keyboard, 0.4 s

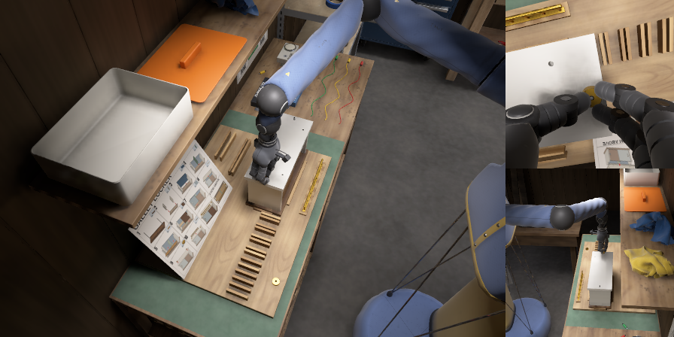R 38 1094 816, -1 100 1, -61 0 -79, 2, tips 0 -10 173, 15 15 177, -15 14 177. Base. Camera 1332, -1 79 61, 100 1 0

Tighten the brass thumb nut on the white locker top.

> a1 r4 e1 x2
